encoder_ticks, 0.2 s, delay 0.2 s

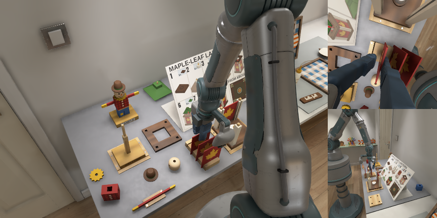R joints 30 35 127 0 17 -113, 393 -211 103, 0 0 -100, -99 12 0, 17. Torso joints 262. Base. Camera 39 240 852, 54 -41 -73, -61 -79 -1
2390,2447,3498,2047,2243,761,17,262,0,0,2048

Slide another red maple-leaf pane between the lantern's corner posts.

2390,2446,3500,2042,2237,767,0,262,0,0,2048
